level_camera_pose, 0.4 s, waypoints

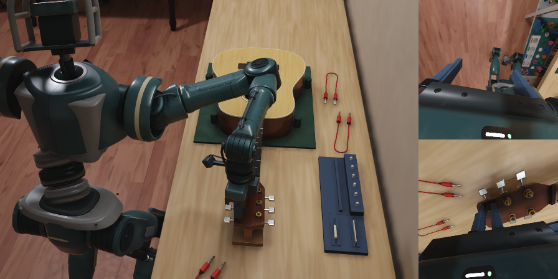R 52 1007 911, 0 100 0, 28 0 96, 12. L -590 775 1560, 0 100 0, 96 0 -28, 110. Base. Camera 1119, -2 65 76, 100 2 0
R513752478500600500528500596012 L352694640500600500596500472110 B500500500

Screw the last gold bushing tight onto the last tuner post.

R514752478500600499591500541000
